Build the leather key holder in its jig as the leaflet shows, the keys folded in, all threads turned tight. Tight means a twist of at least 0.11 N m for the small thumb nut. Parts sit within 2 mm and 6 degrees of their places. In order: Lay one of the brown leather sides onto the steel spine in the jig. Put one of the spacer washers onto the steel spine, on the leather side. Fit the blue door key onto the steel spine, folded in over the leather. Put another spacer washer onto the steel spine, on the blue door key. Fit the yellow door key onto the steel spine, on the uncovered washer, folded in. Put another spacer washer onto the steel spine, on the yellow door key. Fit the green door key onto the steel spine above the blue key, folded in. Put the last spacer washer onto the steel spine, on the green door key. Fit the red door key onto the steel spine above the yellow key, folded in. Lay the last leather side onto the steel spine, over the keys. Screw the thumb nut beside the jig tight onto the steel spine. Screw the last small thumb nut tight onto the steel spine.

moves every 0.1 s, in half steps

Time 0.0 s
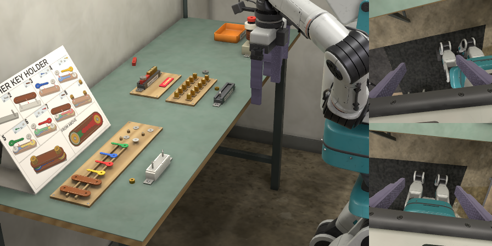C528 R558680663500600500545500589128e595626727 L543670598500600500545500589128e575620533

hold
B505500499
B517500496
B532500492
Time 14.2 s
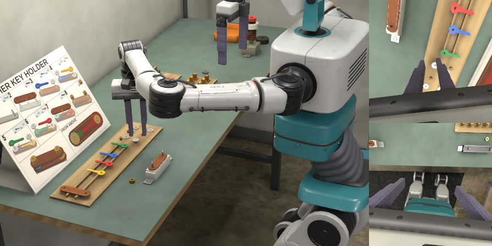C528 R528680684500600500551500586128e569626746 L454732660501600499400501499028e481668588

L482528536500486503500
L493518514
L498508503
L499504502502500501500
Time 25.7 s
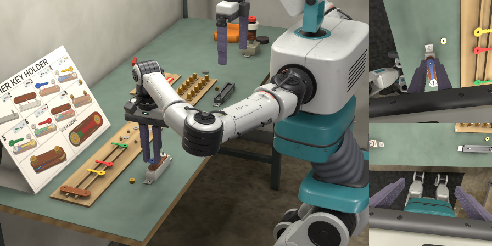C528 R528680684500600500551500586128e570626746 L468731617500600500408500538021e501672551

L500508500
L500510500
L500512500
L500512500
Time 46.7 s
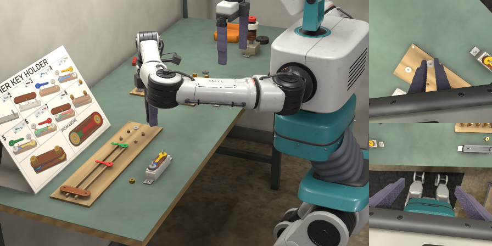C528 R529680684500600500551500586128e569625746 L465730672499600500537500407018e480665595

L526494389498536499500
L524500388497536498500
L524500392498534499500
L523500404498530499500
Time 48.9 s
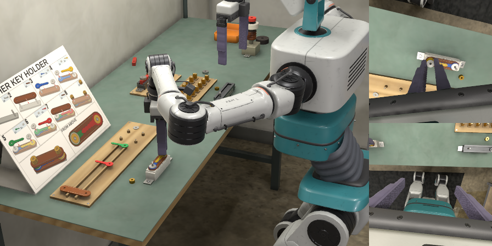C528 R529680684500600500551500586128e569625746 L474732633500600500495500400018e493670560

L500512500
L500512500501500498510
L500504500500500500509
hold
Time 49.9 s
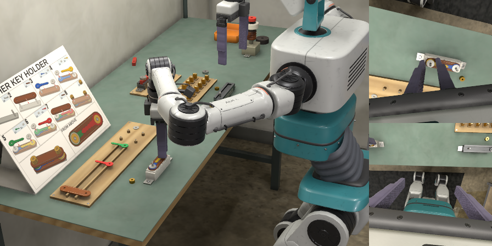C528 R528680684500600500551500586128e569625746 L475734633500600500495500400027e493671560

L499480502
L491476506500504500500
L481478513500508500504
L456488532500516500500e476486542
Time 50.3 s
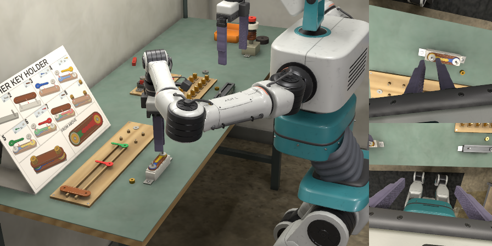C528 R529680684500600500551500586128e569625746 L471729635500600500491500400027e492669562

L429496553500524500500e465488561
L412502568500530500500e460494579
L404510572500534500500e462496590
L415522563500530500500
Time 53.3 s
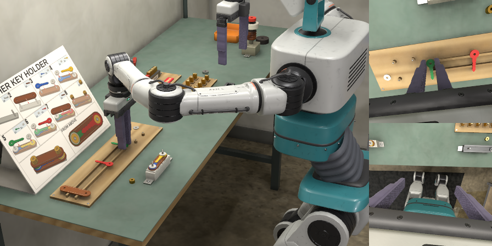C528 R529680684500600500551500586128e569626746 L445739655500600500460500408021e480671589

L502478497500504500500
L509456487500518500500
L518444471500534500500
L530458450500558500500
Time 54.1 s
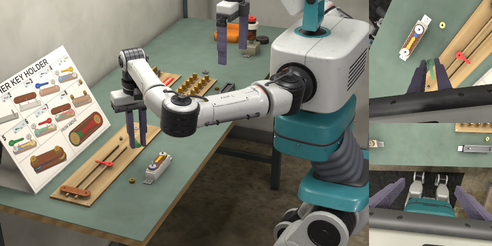C528 R528680684500600500551500586128e569626746 L458728633499600501403499474021e489669567

L549500419498596499500e549506427
L544502430498586499500
L536502442500572497500
L522500462500548497500
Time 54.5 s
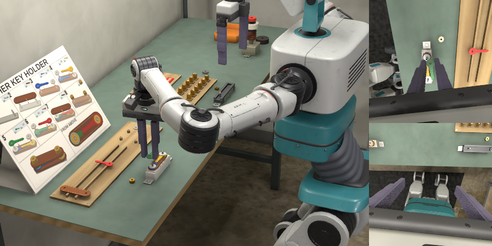C528 R529680684500600500551500586128e569626746 L467728619500600501406499533021e499671553

L512500479498524499500
L505500493
hold
L500500500500500500500
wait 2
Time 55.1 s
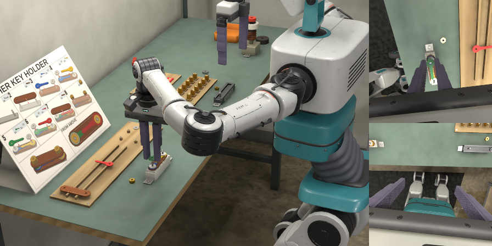C528 R528680684500600500551500586128e569626746 L468728617500600500408500540021e501672551

L499504502500498500500
L499508502500496500500
L500510500
L501510498
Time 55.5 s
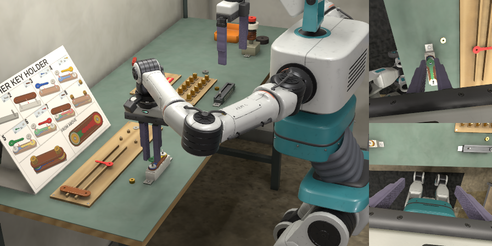C528 R528680684500600500551500586128e569626746 L468730617500600500408500538021e501672551

L500508500
L500508500
L500508500
L500510500
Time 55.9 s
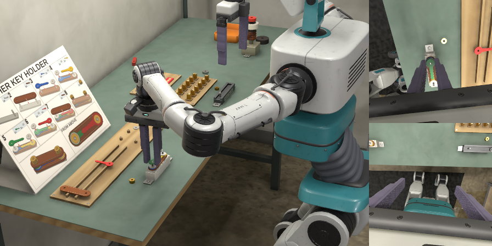C528 R528680684500600500551500586128e569626746 L468731617500600500408500538021e501672551

L500510500
L500510500
L500508500
L500506500500500500510
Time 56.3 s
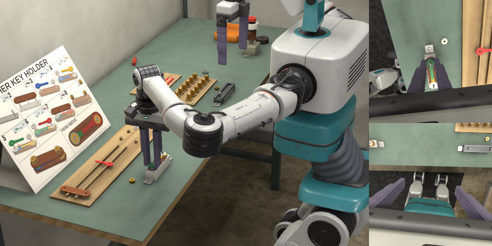C528 R528680684500600500551500586128e569626746 L468734617500600500408500538021e502673550

L500504500500500500508
hold
hold
hold
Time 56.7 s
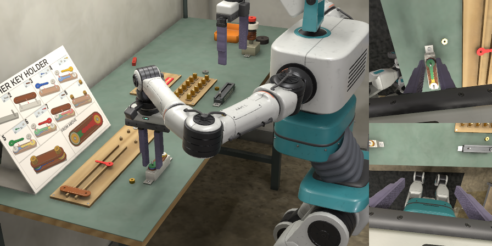C528 R528680684500600500551500586128e569626746 L468734617500600500408500538029e502673550

hold
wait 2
L500490500
L499482502
L499476509500498500500
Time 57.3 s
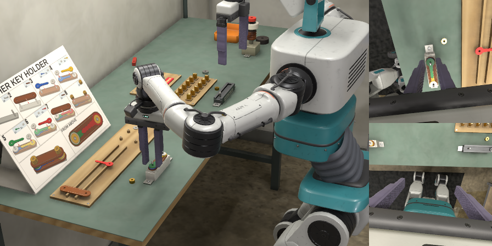C528 R529680684500600500551500586128e569626746 L468732617500600500408500538029e501672551

L496478519
L489486544500494500500
L482496571500488500500
L477500596500486500500
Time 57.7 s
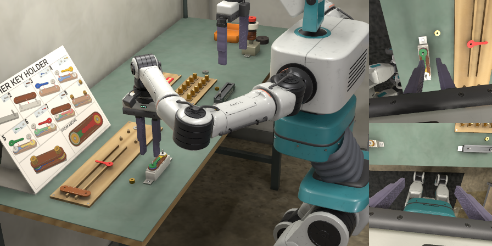C528 R529680684500600500551500586128e569626746 L466729624500600500406500534029e495671558

L474500611500484500500
L475500617500484500500e448482603
L473500615502484501500
L472500617500482503500
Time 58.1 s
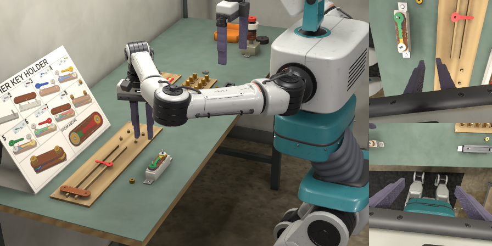C528 R528680684500600500551500586128e569626746 L460729652501600500402501521029e483667581

L472502617500482503500
L470506616502484501500
L472512610502484501500
L479526590502486501500
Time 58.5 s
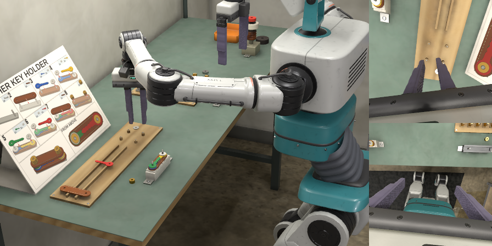C528 R529680684500600500551500586128e569626746 L454730674501600499401501510029e479667607

L483538566500490503500
L488532538
L494520515503498502500
L498508503
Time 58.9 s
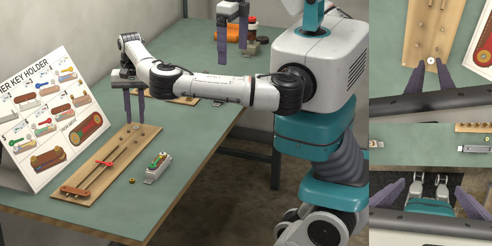C528 R528680684500600500551500586128e569626746 L451737687500600500400500503029e479670618

hold
hold
L500502500
L500504500
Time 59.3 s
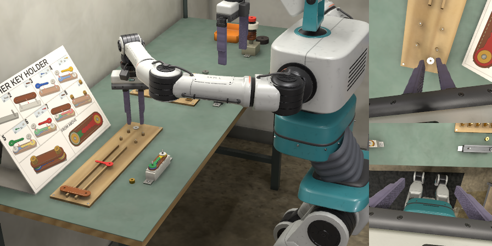C528 R529680684500600500551500586128e569626746 L451737687500600500400500503029e479670617

L500510500
L500516500
L500518500
L500518500
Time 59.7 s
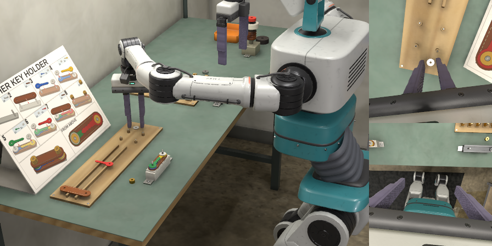C528 R528680684500600500551500586128e569626746 L451740687500600500400500503029e479672617

L500512500
L500506500
hold
L498502499500500500486
hold
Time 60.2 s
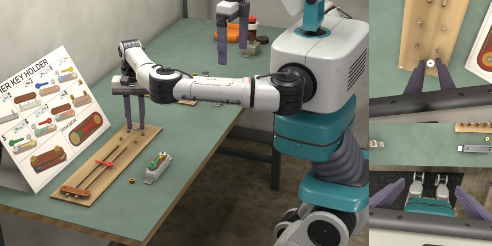C528 R529680684500600500551500586128e569626746 L451742687500600501400500503029e479673617

hold
hold
L500502500
hold
L500502500500500500495
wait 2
L500490500
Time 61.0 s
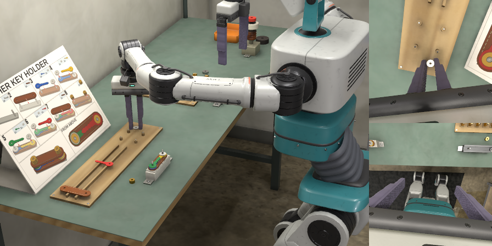C528 R529680684500600500551500586128e569626746 L451742687500600500400500503019e479673617

L501476496
L505452479500496500500
L511436456500490500500
L518446425500484500500
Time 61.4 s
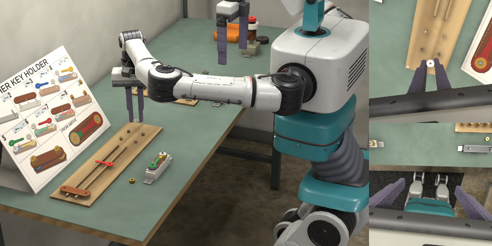C528 R529680684500600500551500586128e569626746 L453731680499600501400499498019e479668611

L523470397498480499500
L525488383500476497500e511490383
L529496379500474497500
L530500377497474498500
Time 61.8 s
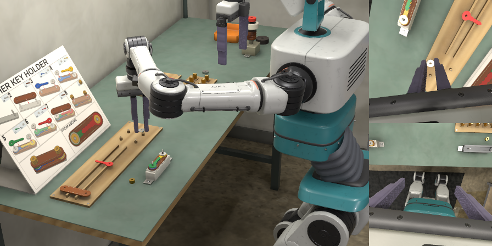C528 R528680684500600500551500586128e569626746 L459728655499600501402499480019e481666586

L529502379497474498500
L529502379500474497500
L527500380500476497500
L525500391498478499500
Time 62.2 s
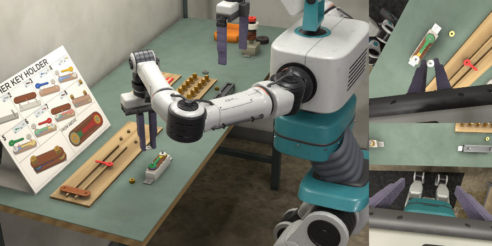C528 R529680684500600500551500586128e569626746 L465728628500600501408500462019e492669562

L521502410498480499500
L514502441498488499500
L506500470498494499500
L501500488
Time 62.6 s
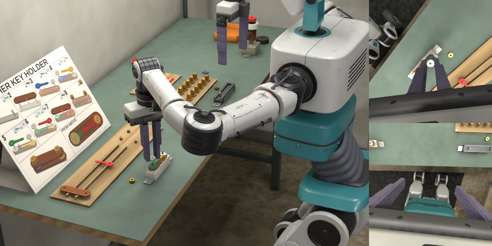C528 R528680684500600500551500586128e569626746 L468728617500600500411500454019e501671551

hold
L500500500
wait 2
L500504500
L500508500
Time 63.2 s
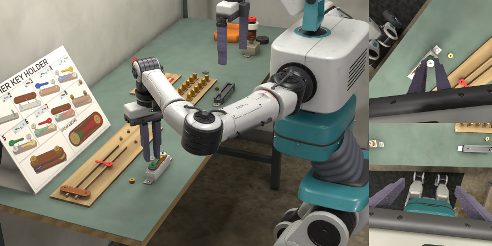C528 R529680684500600500551500586128e569626746 L468728617500600500411500454019e501671551

L500510500
L500508500
L500508500
L500508500
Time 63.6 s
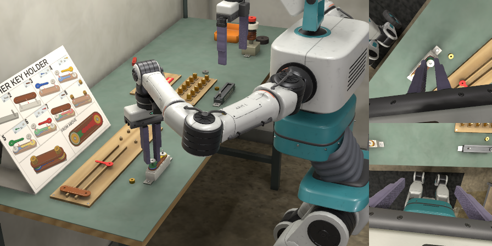C528 R529680684500600500551500586128e569626746 L468730617500600500411500454019e501672551

L500508500
L500508500
L500510500
L500510500
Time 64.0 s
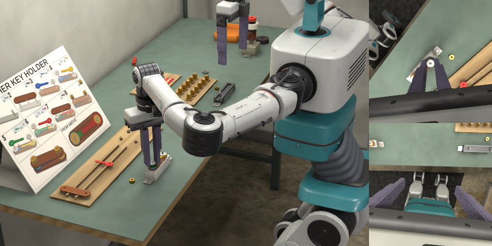C528 R528680684500600500551500586128e569626746 L468732617500600500411500454019e501672551

L500506500
L500504500500500500510
L500502500500500500508
hold
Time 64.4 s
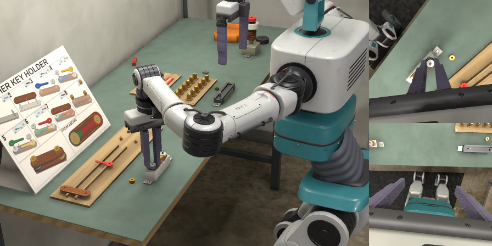C528 R528680684500600500551500586128e569626746 L468733617500600500411500454019e502672551

hold
hold
hold
hold
hold
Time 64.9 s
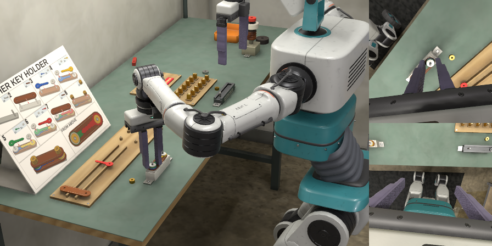C528 R528680684500600500551500586128e569626746 L468733617500600500411500454027e502672551

L500492500
L499484502
L492480504500494500500
L478480507500486500504
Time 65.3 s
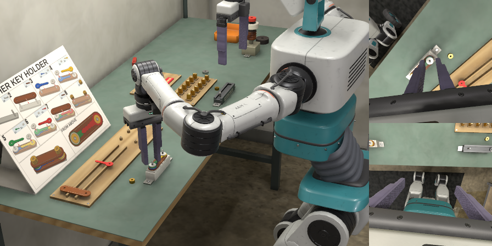C528 R529680684500600500551500586128e569626746 L467731618500600500412500453027e501672551

L450488519500470500500
L423496530500454500500e461488546
L403504535500442500500e454482563
L396510537499438502500e451486573
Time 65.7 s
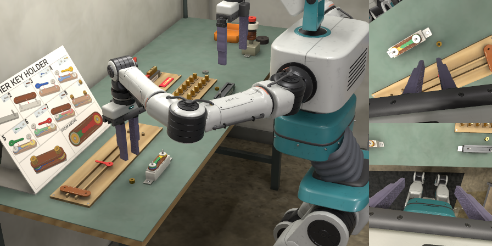C528 R529680684500600500551500586128e569625746 L449730624501600500436501423031e493669561

L408522534499446502500e460498567
L431534525500458503500e472506551
L459528513500474503500
L481518506500490503500
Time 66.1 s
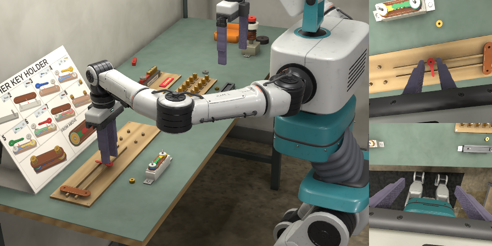C528 R528680684500600500551500586128e570626746 L436735629501600500459500409031e486670573

hold
hold
hold
hold
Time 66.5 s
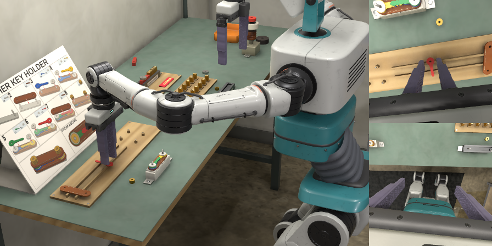C528 R529680684500600500551500586128e569626746 L436736629500600500459500409031e486670573

L500504500500498500500
L500508500
L500512500500498500500
L500516500
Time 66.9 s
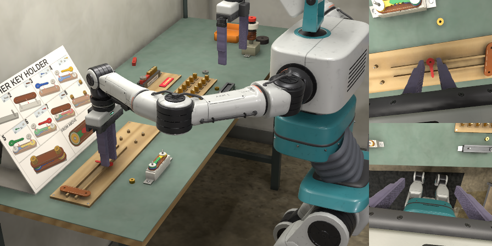C528 R528680684500600500551500586128e569626746 L436738629500600500460500408031e486671573

L500514500
L500510500
hold
hold
L500502500500500500486
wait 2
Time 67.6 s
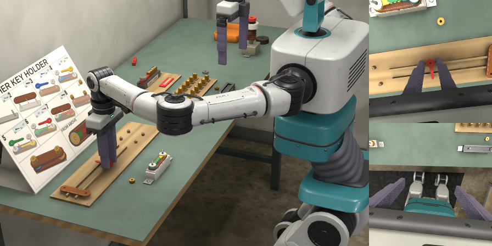C528 R529680684500600500551500586128e569626746 L436739629500600500460500408031e486671573

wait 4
L500502500500500500494
hold
hold
L500492500
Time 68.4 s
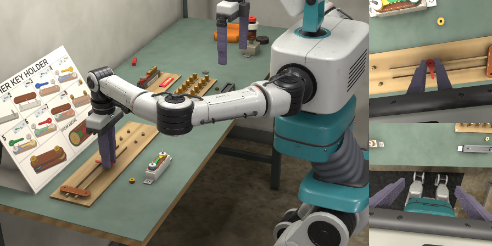C528 R529680684500600500551500586128e569626746 L436739629500600500460500408021e486671573

L504478501500496500500
L516456501500484500500
L530444502500466500500
L551456504500440500500
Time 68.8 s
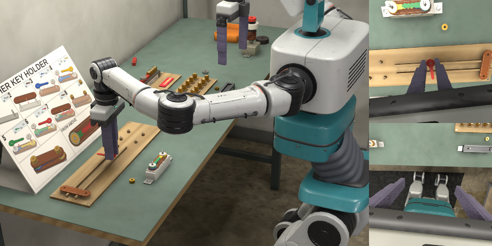C528 R528680684500600500551500586128e569626746 L439731629499600500473500404021e487669571

L569478506500420497500
L579492509500408497500
L583498507501402498500
L585500508501400498500e517496473
